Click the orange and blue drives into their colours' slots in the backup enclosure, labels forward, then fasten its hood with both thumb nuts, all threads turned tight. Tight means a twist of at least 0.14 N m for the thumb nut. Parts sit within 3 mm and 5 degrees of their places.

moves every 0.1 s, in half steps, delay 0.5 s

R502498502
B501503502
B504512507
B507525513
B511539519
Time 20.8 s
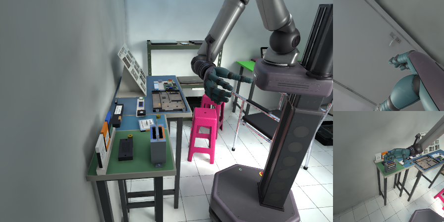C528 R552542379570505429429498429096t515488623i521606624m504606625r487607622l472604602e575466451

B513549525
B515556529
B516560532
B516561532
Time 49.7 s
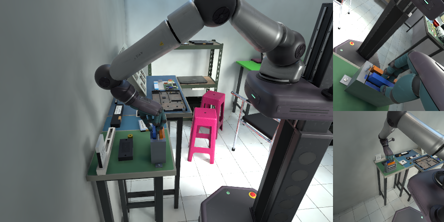C528 R492591402510599501599490508008t515535625i524557626m507558626r490543556l478542551e532494388

R528500503r500498506l501499506
R520508504r500500504l500499504
R512514503r500501503l501499504
R506518503r500500502l500500502
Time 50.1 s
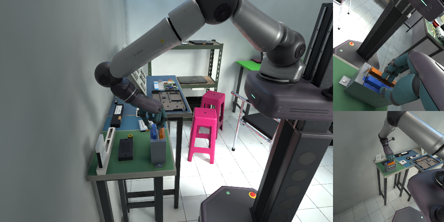C528 R492589402510599501599490508016t515531625i524561626m507562625r490543556l478542551e533492388

R504518502
R506522501r500499501
R506528501r500500501
Rt500499500
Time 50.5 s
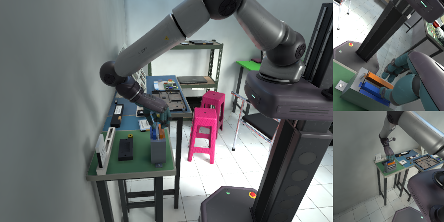C528 R496589402510600501599490508016t515531625i524562626m507562625r490541564l479539558e535489387

hold
Rt500497501
R510526503
Rt500496502
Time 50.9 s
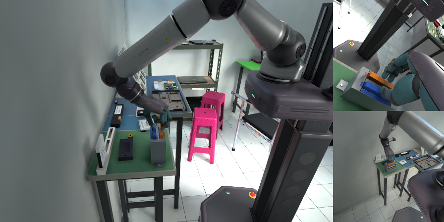C528 R496589402509600501599491508015t515532624i524562626m507562625r490540565l478539559e535490387

Rt500495503
R510514503t500481502i500513500m500513500
R510494503501502494500t500464501i500524500m500525500
R504484502500512496500t501459499i500523500
R490482503502528500500t501458497
R483484504502544502500t500490498
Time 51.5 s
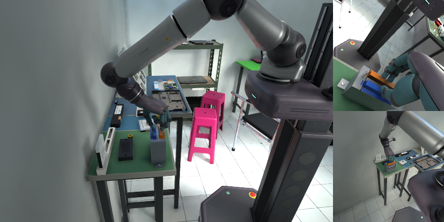C528 R496590402508600502599492508013t515534623i524562626m507562625r490540566l479539559e535490386

R479490504503554506500t500508501
R477498506503560506500t500514502
R475504505503562506500
R475506505501564506500t499504500
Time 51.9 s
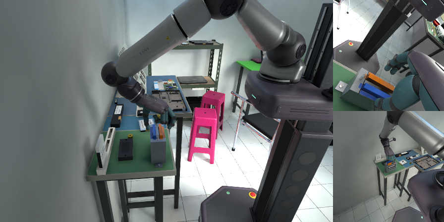C528 R496589402509600502599491505070t516500625i524585626m507585626r490540566l479539559e535489387

R475508505501564508500
R475508505501568508500
R473510505501570508500
R471510505499572508500
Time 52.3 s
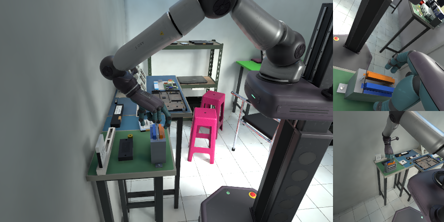C528 R493587402507600501598493480071t516502624i524587626m507587625r490540566l479539559e533489390

R473512505499570508500
R475512505497568508500
R475514505497568508500
R472520503497570510500i497497500
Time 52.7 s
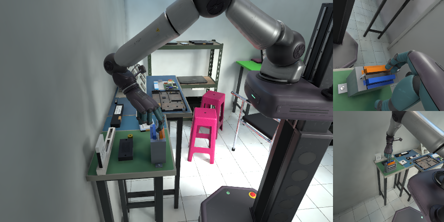C528 R489589403504600501584497446067t515505624i524587626m507587625r490540566l479539559e531489395

R470524503499574510500
R472524503499574510500
R477514504497570508500
R479514506495568508500i501500500
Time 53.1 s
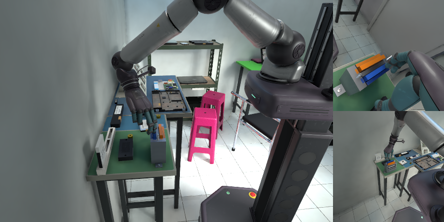C528 R484590404500600499553499415068t515505624i527590625m507587625r490540566l479539559e531487399

R477516506493570507500
R477518506493572507500
R477518504493572507500
R479518504493570507500
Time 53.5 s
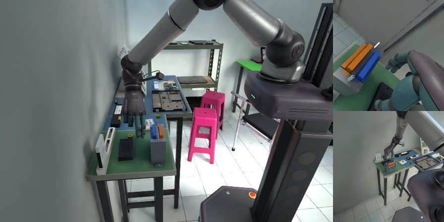C528 R478594404496600499515500401067t515506624i523587626m507587625r490540566l479539559e531485401

R479518504491568507500
R481520506491568507500
R481522506489570507500
R481524504489572507500
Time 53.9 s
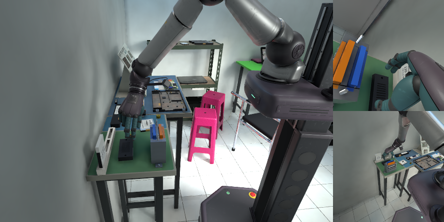C528 R474597404491600498475496403067t515506624i524587626m507587625r490540566l479539559e532482402

R482524502489570507500
R483524504487570507500
R485526504487572507500e505526450
R487526505485570504500e506534442
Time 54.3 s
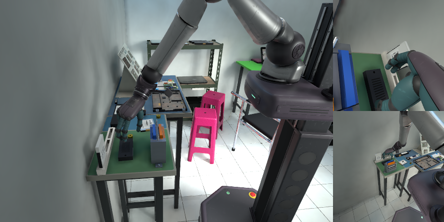C528 R470600405487599498441490420067t515506624i524587626m507587625r490540566l479539559e533480402

R487524505487564505500
R492518503491548505500
R496510504496528504500
hold
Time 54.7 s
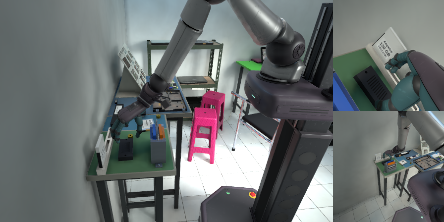C528 R467604405483598497415484450067t515506624i524587626m507587625r490540566l479539559e534481399

hold
hold
hold
R500506500501500490500
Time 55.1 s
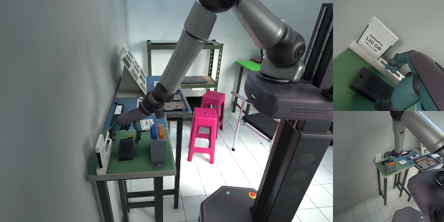C528 R465608405480598497404480480067t515506624i524587626m507587625r490540566l479539559e535486391

R498514500502500480500
R496522500503500468500
R496526498504500466500
R496528500505500474500
R498528502504500484500
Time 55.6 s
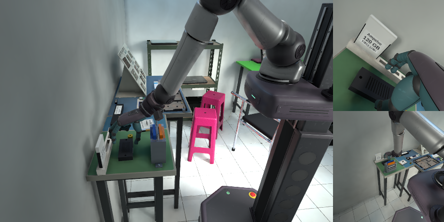C528 R464608405479598497403479485067t515506624i524587626m507587625r490540566l479539559e535487389

R500522502
hold
hold
Rm500502500
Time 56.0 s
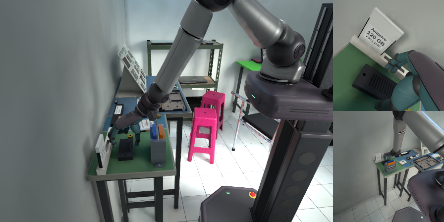C528 R464612405493600499401493485067t515506624i524587626m507587625r490540566l479539559e533485396

hold
Rm499502500
R502500500t500506500i500496500m500495500
R502502500
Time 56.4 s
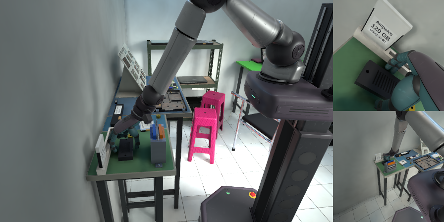C528 R464616405500600500401500485066t515506624i524587626m507586625r490540566l479539559e531486400

Ri500496500m500495500
R502502502t500505500i500495500m500495500
Rt500504500i500495500m500495500
Rt500504500i500495500m500495500
Rt500499500i500495500m499500500
Ri500495500m500501500
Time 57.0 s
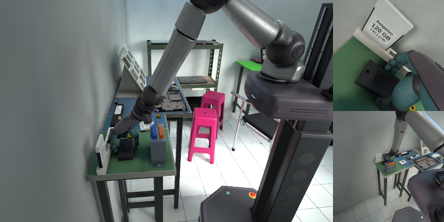C528 R464616405500600500401500485057t515510624i524584626m507582625r490540566l479539559e530487400

R504488500498500502500t500505500i499498500m500497500
R504466500498500504500t501515498i499496499m500493498r500500498l500500498
R508444501497502508500t502523496i499492498m500489497r500500497l501500497
R510430501498502514500t502523496i499490498
R518428500498502516500t501523496i499488498m500488497r500500497l501501498
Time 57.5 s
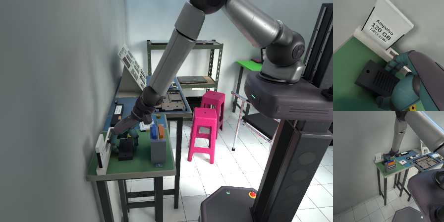C528 R464616405500600500401500485050t515513624i524578626m506578626r490540566l479539559e530487400

R522428500498502518500t501522496r500500497l500500498
R530428499496502516500m499488497l500500498e548456465
R538430500496502514500r500500497l500500498e552454469
R545432497497502510500e553450478
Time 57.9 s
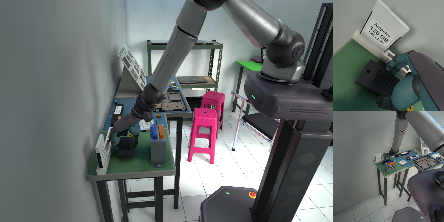C528 R464613405498600499401498485048t515514624i524577625m506577625r490540564l479539558e532484400

R549436495r499501497l500501498e553448490
R553442496500502502500e554446500
R557448496500502498500e555446508
R561456497501502492500r500501498l500501498e555446514
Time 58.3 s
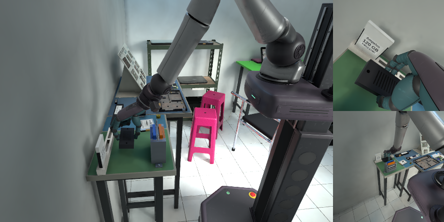C528 R467601405489599498402489486047t515515624i524577625m507577625r491540561l479540555e539476395

R563460493501502488500e554448518
R565470493502502486500e550452522
R567478493502502484500r500502499
R565490493502502484500
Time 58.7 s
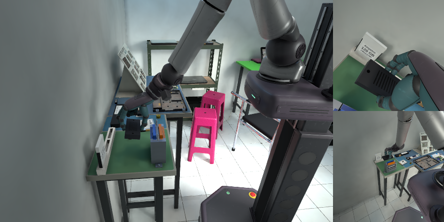C528 R474591404485599497402484487047t515515624i524577625m506577625r490541558l478541553e548468392

R557504494504502484500
R545510497504502486500
R526510497
hold
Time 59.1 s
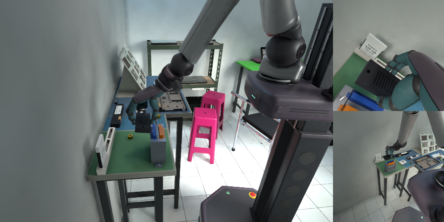C528 R484584403490599498401489489047t515515624i524577625m506577625r490542556l478542551e557459394

R506500503
hold
hold
hold
